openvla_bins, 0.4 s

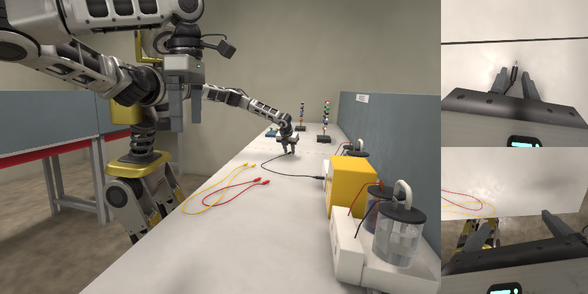R -66 -52 483, 0 97 23, -19 23 -95, 110. L 385 22 1327, 30 75 59, 80 14 -58, 32. Base. Camera 350, 0 -97 -23

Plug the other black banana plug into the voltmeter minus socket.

128 128 128 128 128 128 255 128 130 128 128 128 128 0 128 128 128
